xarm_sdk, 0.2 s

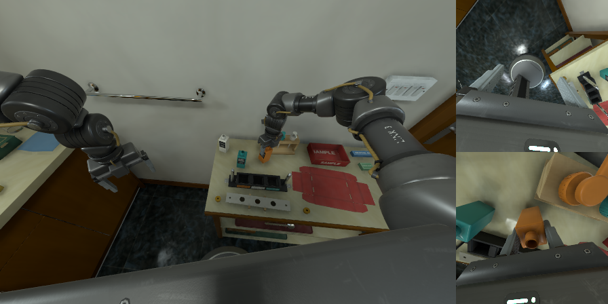R 600 -277 910, 0 0 -100, 38 -92 0, 46. L 401 260 1103, 0 0 -100, 47 -88 0, 110. Camera 126 -10 1540, 61 -8 -79, -13 -99 0
right.set_servo_cartesian([599.7, -277.4, 910.1, -180.0, 0.0, 22.6])
right.set_gripper_position(354)
left.set_servo_cartesian([401.4, 260.5, 1102.6, 179.9, 0.1, 28.2])
left.set_gripper_position(850)

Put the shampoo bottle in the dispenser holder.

right.set_servo_cartesian([591.2, -267.2, 953.9, -179.9, 0.0, 26.6])
right.set_gripper_position(316)
left.set_servo_cartesian([400.9, 260.6, 1102.7, 179.9, 0.1, 28.2])
